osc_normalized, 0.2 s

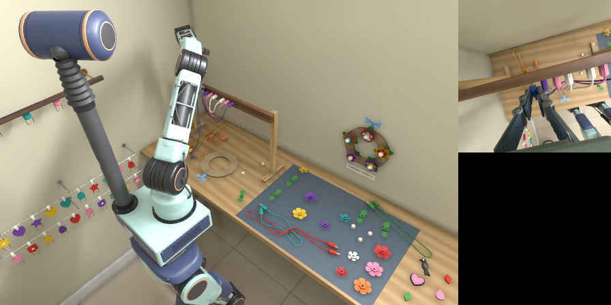R 517 421 349, 13 1 -99, 2 -100 -1, 14. Base. Camera -315 -697 1123, 50 57 -65, 71 -70 -7

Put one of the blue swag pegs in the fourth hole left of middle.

[0.031, -0.001, -0.007, 0.000, 0.000, 0.000, 1.00, 0.000, 0.000, 0.000]
